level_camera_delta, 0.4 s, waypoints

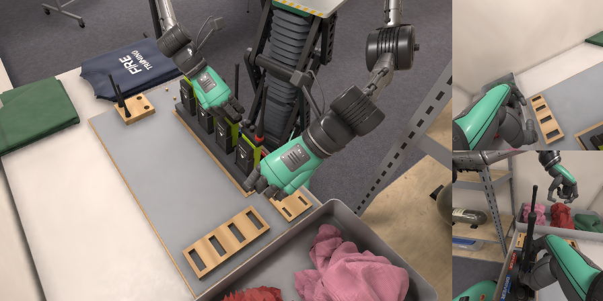R 21 558 585, 44 86 26, 41 6 -91, 26, tips 15 27 124, 23 67 125, 6 68 125, -10 40 66, -22 39 60. L 75 514 329, -16 96 21, 81 0 59, 18, tips 17 -24 107, 17 -70 108, 6 -43 74, -10 -40 66, -22 -39 60. Base. Camera 786, 0 79 62, 100 0 0

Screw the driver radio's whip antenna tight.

R499500499500500500489t500505500i501492500m500493500r500500499l500500499 L500499500500500500501t500501500i500500500m500500500r500500500l500499499 B500500500
